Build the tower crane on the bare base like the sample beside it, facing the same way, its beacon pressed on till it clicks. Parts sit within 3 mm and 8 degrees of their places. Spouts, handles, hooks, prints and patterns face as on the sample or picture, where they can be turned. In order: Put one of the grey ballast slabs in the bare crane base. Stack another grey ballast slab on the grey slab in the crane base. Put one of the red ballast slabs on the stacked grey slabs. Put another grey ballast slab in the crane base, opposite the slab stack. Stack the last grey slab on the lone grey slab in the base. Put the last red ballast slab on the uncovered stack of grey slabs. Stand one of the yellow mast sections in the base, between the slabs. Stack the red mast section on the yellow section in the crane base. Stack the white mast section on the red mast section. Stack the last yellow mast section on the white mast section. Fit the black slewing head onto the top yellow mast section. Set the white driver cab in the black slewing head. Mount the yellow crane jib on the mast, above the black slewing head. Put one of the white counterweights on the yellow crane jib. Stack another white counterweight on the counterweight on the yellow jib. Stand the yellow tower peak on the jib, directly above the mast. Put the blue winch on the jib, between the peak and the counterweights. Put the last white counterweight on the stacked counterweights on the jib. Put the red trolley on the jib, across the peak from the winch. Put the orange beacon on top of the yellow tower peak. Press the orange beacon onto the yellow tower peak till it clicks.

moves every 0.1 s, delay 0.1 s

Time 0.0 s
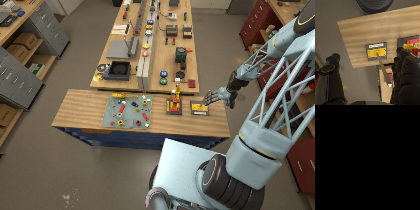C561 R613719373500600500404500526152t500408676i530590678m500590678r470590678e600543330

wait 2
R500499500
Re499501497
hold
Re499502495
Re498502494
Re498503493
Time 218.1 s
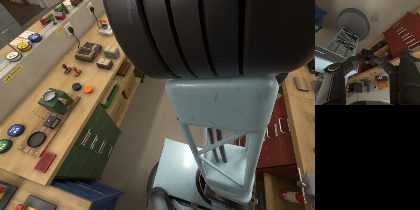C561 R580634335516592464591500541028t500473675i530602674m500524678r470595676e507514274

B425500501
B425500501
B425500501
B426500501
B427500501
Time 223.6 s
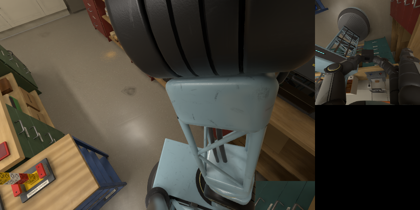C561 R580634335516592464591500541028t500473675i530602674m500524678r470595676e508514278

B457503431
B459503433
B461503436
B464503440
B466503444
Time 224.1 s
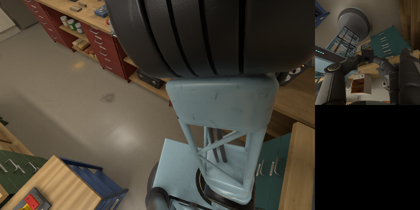C561 R580634335516592464591500541028t500473675i530602674m500524678r470595676e509514277

B469502450
B472502456
B475502460
R500500501 B478502465
B481501471
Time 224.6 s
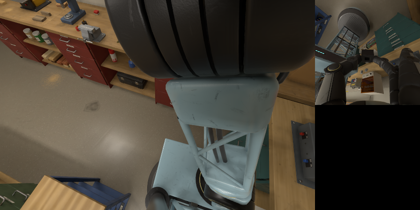C561 R580634335516592464591500541028t500473675i530602674m500524678r470595676e509514277

B484501477
R499500500500499500500 B488501481
B492501486
B495501491
hold
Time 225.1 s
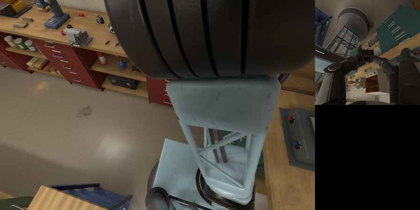C561 R580634335516592464591500541028t500473675i530602674m500524678r470595676e508514278

hold
hold
hold
hold
hold
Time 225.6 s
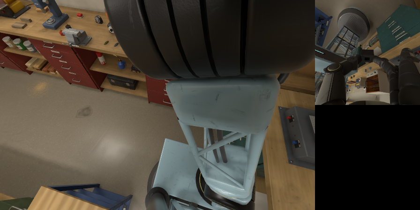C561 R580634335516592464591500541028t500473675i530602674m500524678r470595676e508514278

hold
B499500500
B495500500
B489500501
B481500502
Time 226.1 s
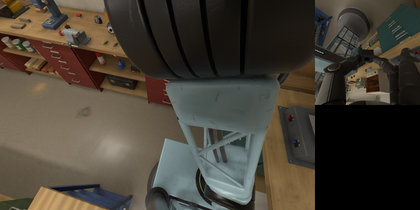C561 R580634335516592464591500541028t500473675i530602674m500524678r470595676e508514277

B474500505
B467499507
B460499507
B454499505
B449499504
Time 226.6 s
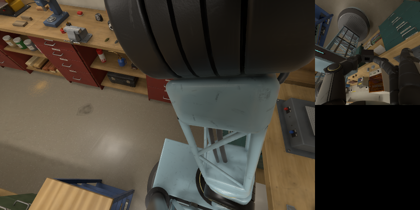C561 R580634335516592464591500541028t500473675i530602674m500524678r470595676e508514275

B444499503
B440499502
B436499501
B433498500
B431499499
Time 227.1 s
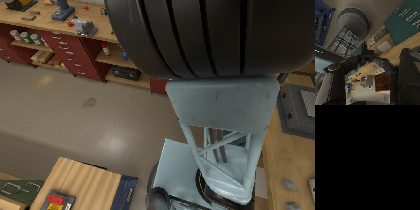C561 R580634335516592464591500541028t500473675i530602674m500524678r470595676e507514274

B430499497
B429499497
B429499497
B429499496
B431499496
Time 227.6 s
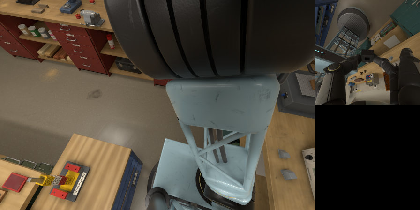C561 R580634335516592464591500541028t500473675i530602674m500524678r470595676e509514278

B434499495
B437500495
B440500495
B445499498
B450499498
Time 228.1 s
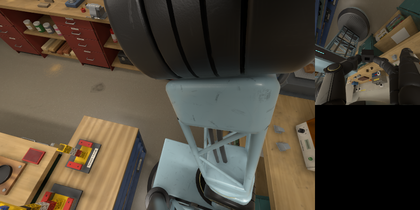C561 R580634335516592464591500541028t500473675i530602674m500524678r470595676e508514275

B456500496
B462500496
B469500499
B475500500
B482500499
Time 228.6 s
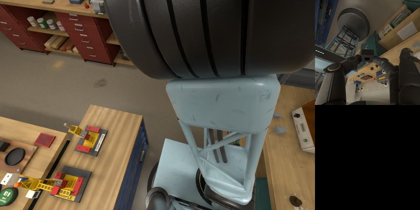C561 R580634335516592464591500541028t500473675i530602674m500524678r470595676e509514278

B490500500
hold
B500500506
B500500512
B500500519
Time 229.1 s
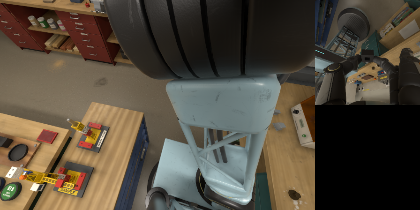C561 R580634335516592464591500541028t500473675i530602674m500524678r470595676e508514277

B500500525
B500500532
B500500538
R499500500 B500500543
B500500548
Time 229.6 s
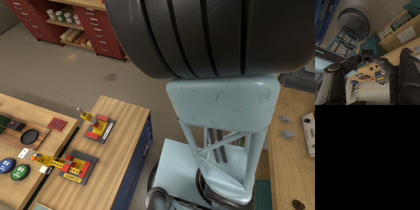C561 R580634335516592464591500541028t500473675i530602674m500524678r470595676e508514277

B500500553
B500499558
B500499562
B500499566
R500499500 B500499570
